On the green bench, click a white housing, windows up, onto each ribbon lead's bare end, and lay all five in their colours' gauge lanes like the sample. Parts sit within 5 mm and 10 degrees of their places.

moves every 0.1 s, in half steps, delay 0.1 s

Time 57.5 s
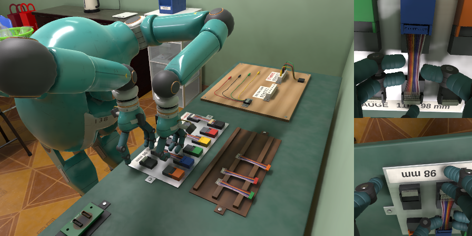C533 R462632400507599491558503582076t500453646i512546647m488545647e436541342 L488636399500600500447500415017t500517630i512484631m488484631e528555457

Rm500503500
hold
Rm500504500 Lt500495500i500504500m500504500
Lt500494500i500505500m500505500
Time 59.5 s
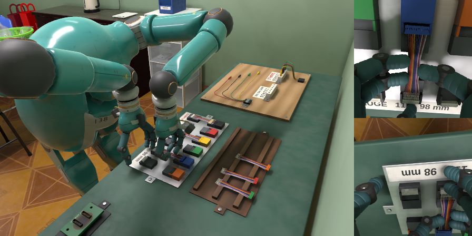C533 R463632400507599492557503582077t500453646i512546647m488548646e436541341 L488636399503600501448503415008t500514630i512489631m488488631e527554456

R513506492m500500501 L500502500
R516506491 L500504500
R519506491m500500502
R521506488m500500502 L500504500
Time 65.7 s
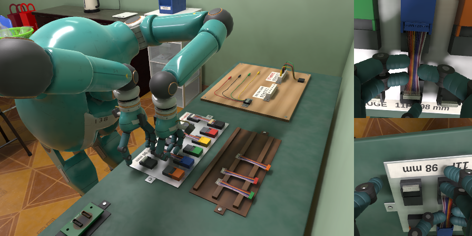C533 R464631399507599491558503582075t500453646i512546647m488543647e435541341 L487636399502600502448503415008t500513629i512488631m488488631e527554456

R513496492m500503500
R514502490
R509504494
R504506498
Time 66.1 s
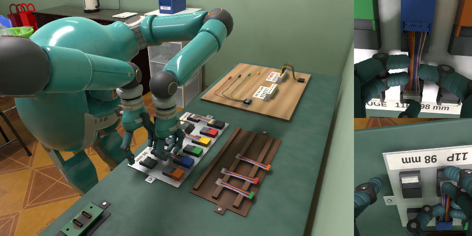C533 R466630397507599491558503582076t500453646i512546647m488545647e434540340 L487636399502600501448503415008t500513629i512488631m488488631e527554456

R502506501
R500506500
hold
Rm500501500
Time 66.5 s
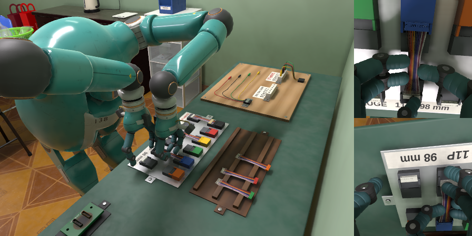C533 R467630397507599491558503582076t500453646i512546647m488545646e434541340 L487636399502600501448503415008t500513629i512488631m488488631e527554456

R500500500e500490503
R497496500
R492496504
R489496509
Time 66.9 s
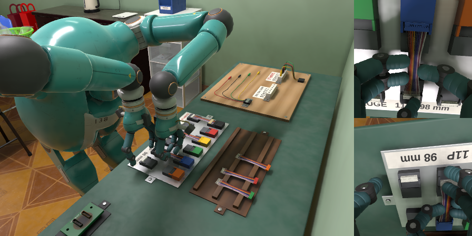C533 R467630397507599491558503582076t500453646i512546647m488546646e434540341 L487636399502600501448502415008t500513629i512488631m488488631e527555456

R486500510
R486504510
R492508504
R499510502
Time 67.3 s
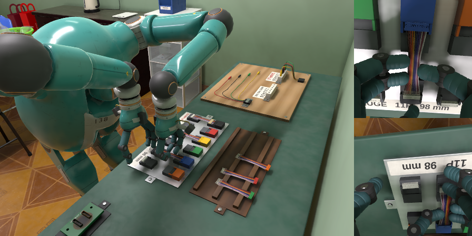C533 R464630399507599491558504582076t500453646i512546647m488546646e435539342 L487636399502600501448503415008t500513629i512488631m488488631e527554456

hold
hold
hold
R505502496
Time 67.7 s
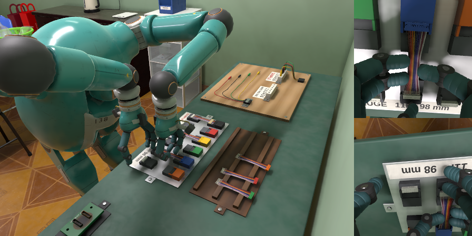C533 R464631400507599491558504582076t500453646i512546647m488546646e436540342 L487636399502600501448503415008t500513629i512488631m488488631e527554456

R509504494
R510502492
R510502492
R510502492 L503502500
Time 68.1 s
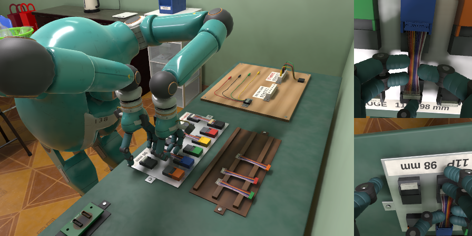C533 R465632399506599491557503582076t500453646i512546647m488546646e435541341 L487636399502600501448503415008t500513629i512488631m488488631e527554456

R514502490 L501506498
R518502488m500501501
R521500488
R523500484
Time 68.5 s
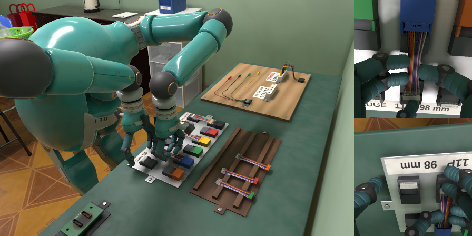C533 R465632398506600492556503583076t500453646i512546647m488545646e435541341 L487636399503600501448502415008t500513629i512488631m488488631e527555456

R524502483
Rm500502501
hold
Rm500502501
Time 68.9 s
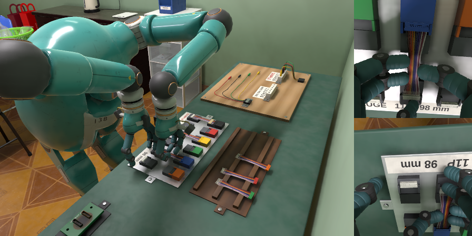C533 R466632398505600493554503584076t500453646i512546647m488545646e434541340 L487636399503600501448502414008t500513629i512488631m488488631e527555456

hold
Rm500503501
hold
R522502486
R512502494 L500502500
R499500502 Lt500498500i500503498m500502500
R494500505m500503501 L503500500t500499500i500501499m500501500
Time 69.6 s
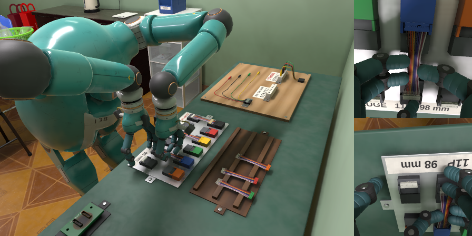C533 R465632398506600493555503584076t500453646i512546647m488545647e435541340 L487636399502600501448502415008t500513629i512488631m488488631e527555456

R487500508 L503498500t500501500i500499500m500499500
R486496510m500502500 Lt500502500i500498500m500498500
R488490506 L501498498t500504500i500496500m500496500
R487486494m500499499 L500492500t500504500i500495500m500495500
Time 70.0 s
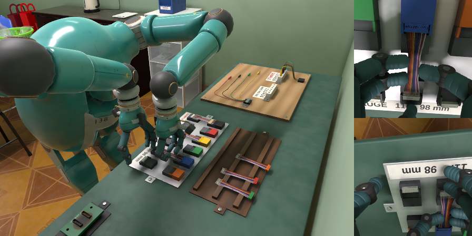C533 R463631400507599491557503582077t500453646i512546647m488548647e436541341 L488636399502600501448502415010t500515630i512487631m488487631e527555456

R482488480m500498499e472484488 L506484499
R474492467 L531482495500502500500
R469498461 L560482491499504502500
R472500463 L584490488499504502500
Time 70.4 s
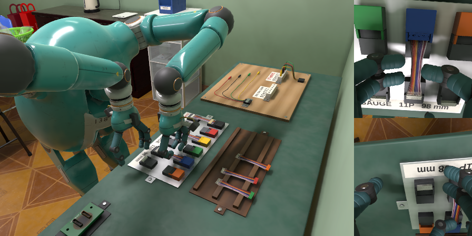C533 R458629395507599491558503582076t500453646i512546647m488546646e430538338 L492633398502600501447502415018t500518629i512483631m488483631e528553457

R481500472 L598496486e515504530
R490500486 L601498485500504500500e511504522
L601500485e509506519
L602502486499504502500
